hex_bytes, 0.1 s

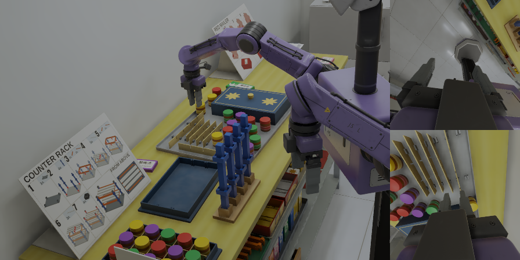R -95 924 1858, 0 100 0, -81 0 58, 25. L 184 688 953, 0 100 0, -13 0 99, 94. Base. Camera 1035, -5 49 87, 99 11 0

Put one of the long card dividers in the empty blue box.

7FA7F2802800800800BC7800800800800800800000800800848
